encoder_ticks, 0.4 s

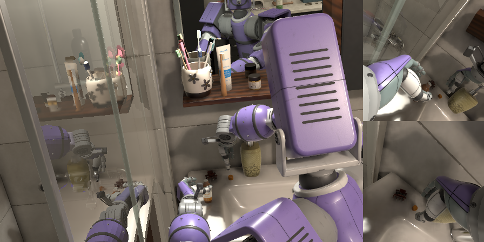R joints 113 35 -114 50 67 -56 70, 684 -385 87, -5 -5 -100, 75 -66 0, 51, tips 15 14 124, 21 79 126, 4 80 126, -12 80 122. L joints 71 -2 -59 53 -150 8 -94, 642 -205 100, 13 -94 -31, -99 -13 -4, 54, tips 15 -12 124, 21 -81 126, 4 -82 126, -12 -82 122. Torso joints 451. Camera -292 635 938, 69 -58 -42, -68 -72 -12
3330,2442,748,2611,2815,1408,2850,51,15,14,124,21,79,126,4,80,126,-12,80,122,2859,2028,1378,2656,344,2141,973,54,15,-12,124,21,-81,126,4,-82,126,-12,-82,122,451

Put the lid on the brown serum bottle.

3316,2450,785,2614,2790,1401,2840,51,15,13,124,21,80,126,4,81,126,-12,81,122,2860,2028,1377,2654,346,2141,973,54,15,-12,125,21,-82,126,4,-82,126,-12,-82,122,448
